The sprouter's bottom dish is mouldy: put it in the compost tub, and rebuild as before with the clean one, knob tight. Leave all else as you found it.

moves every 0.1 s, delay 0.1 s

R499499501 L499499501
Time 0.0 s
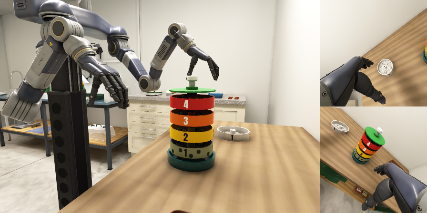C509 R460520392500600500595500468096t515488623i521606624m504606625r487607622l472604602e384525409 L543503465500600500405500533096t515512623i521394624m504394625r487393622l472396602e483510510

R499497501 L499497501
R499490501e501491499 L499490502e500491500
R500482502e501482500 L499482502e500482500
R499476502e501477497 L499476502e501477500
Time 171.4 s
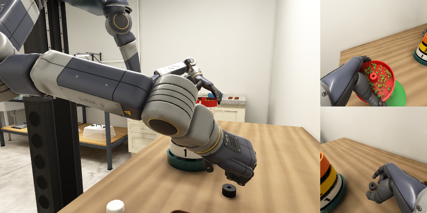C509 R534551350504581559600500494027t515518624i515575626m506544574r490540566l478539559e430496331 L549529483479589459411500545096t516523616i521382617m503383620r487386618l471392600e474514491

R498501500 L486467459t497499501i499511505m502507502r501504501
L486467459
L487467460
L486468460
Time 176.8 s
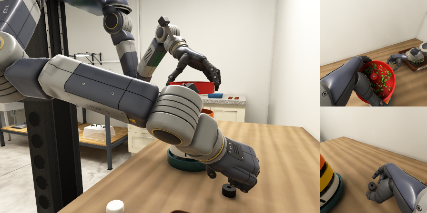C509 R536554350504581559600500494027t515518624i515575626m506544574r490540566l478539559e433496333 L522509394484588456407501537096t516525617i521383618m504384620r488388619l471392600e470516475

R501514502 L500516501
R499512501 L500511501
R499509501 L499507501
R499504501 L499503501
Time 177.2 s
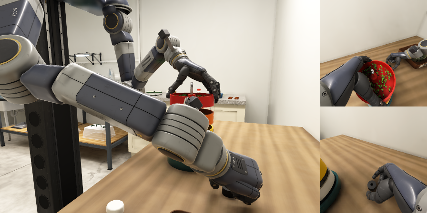C509 R537561350504581559600500494027t515518624i515575626m506544574r490540566l478539559e437497336 L522517394484588456407501537096t516525617i521383618m504384620r488388619l471392600e464517477

hold
hold
R500501501t500504500i499496500 Lt498498501i499508503m501504501r500504501
R500502501t500505500i499495500 Lt499499500i500503501m500501500r500501500
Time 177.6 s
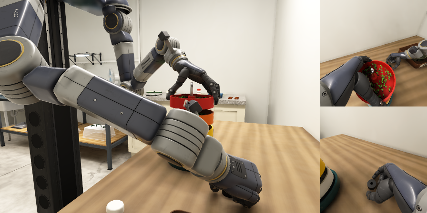C509 R537562350504581559600500494027t515518624i515575626m506544574r490540566l478539559e438497337 L522518394484588456407502537096t517525617i521383618m504384620r488388619l471392600e464517477

Ri499495500 Lt498501499i500499499m500499499r500499500l500499499
Rt500504500i500494500 L499500501t499502498i500498498m500498498r500498499l500498498
Rt500504500i500494500 Lt498503498i500497498m500497498r500497498l500496497
Ri500494500 Lt498504497i500496497m500496497r500496497l500495496
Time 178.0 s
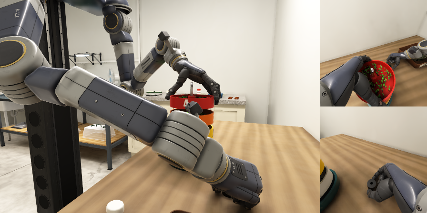C509 R538563350504581559600500494019t515523624i515569626m506544574r490540566l478539559e438497337 L522518394484588456407501537096t517527615i522381616m504382619r488385618l471391598e464517477

Rt500504500i500494500 L500498502t499511489i499489491m500487489r500484487l498486486
Rt500502500i501495499 L500495503t499510488i499491492m500489490
Rt501508498i502491497m500500498r500501498l501500499 L502488508t500506493l498490489
R499498501t501514496i502486495m500500497r500500497l501500497 L505483514500501500500t500501499
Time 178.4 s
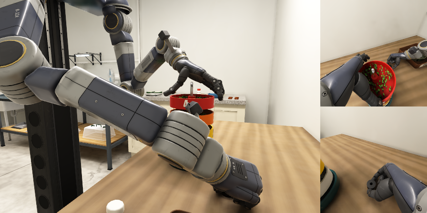C509 R538563350504581559600500494016t515524625i515565626m506544574r490540566l478539559e438497337 L522517395484588456407501537096t515537605i521371608m504371609r488371606l470377586e464517477

R499494501t501515496 L510483525500505500500l500499499
R499487501t501516496i502487496m500500497r500500497 L514486536500510500500
R499476502m500500497r500500497l500500498e492493488 L517490544500514500500
R498465503500501500500m500500497l500500498 L519495547501516499500
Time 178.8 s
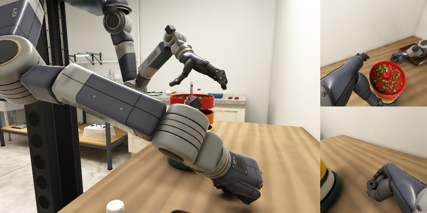C509 R538559350504581559600500494014t515525624i515564625m507544571r490540562l479539556e437497336 L527510408479588458412502547096t515537606i521370607m504370608r488369605l469375583e467516478

R497456506500502500500m500500497r500500497l500501498 L517502547502517498500
R495451511500503500500 L513510546503518496500
R494450514500504500500m500500497r500501497l500501498e486487484 L508517543504517494500
R493450516501504500500e490484484 L504523540506515492500
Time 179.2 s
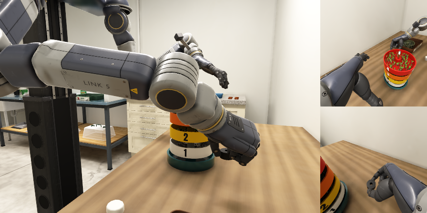C509 R536540354506581558599500490014t515525624i516564625m507544567r490540559l479540554e430494329 L534513428473591467427503568096t515537606i521370607m504370608r488369605l469375584e472515481

R493449516501504500500m500500497r500501498l500501498 L502527537507514491500
R494450516501504501500 L502529536507515491500
R494451516500504501500 L502529536506515490500
R494451517500504500500m500501498r499501499l500501499e502481487 L502529536506514490500
